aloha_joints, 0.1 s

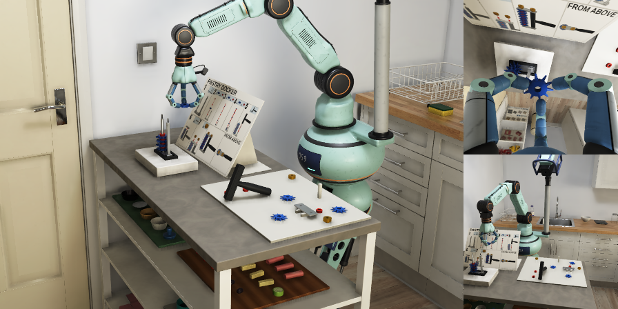R joints 13 29 79 2 67 -83, 543 -125 1093, -1 1 -100, 36 93 0, 40, tips 0 -29 132, 24 14 133, -24 14 133. Torso joints 308. Base. Camera 1498 1942 1717, -46 -82 -33, -88 48 1
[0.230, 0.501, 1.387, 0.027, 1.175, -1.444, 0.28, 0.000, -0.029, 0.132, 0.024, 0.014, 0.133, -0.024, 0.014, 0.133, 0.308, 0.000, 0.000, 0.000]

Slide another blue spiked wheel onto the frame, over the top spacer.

[0.287, 0.620, 1.191, 0.029, 1.245, -1.534, 0.18, 0.000, -0.022, 0.129, 0.015, 0.009, 0.128, -0.015, 0.009, 0.128, 0.308, 0.000, 0.000, 0.000]
